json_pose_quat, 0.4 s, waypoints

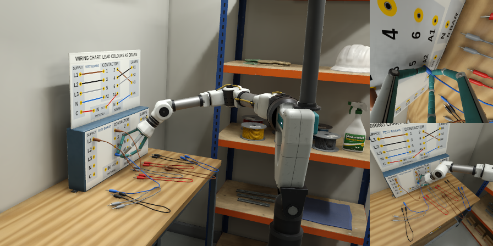R 724 -352 953, 63 20 -75, -75 42 -51, 10, tips 0 -22 200, 6 4 198, -5 4 197. Base. Camera 269 1229 1525, 10 -97 -24, -99 -11 5
{"arm": {"position": [0.724, -0.352, 0.953], "rotation": [0.340, -0.527, 0.772, -0.100], "gripper": 0.010, "thumb": [0.000, -0.022, 0.200], "index": [0.006, 0.004, 0.198], "middle": [-0.005, 0.004, 0.197]}, "base": [0.000, 0.000, 0.000]}

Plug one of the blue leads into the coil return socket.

{"arm": {"position": [0.729, -0.353, 0.953], "rotation": [0.344, -0.529, 0.769, -0.104], "gripper": 0.032, "thumb": [0.000, -0.021, 0.199], "index": [-0.012, -0.020, 0.185], "middle": [0.013, -0.020, 0.185]}}
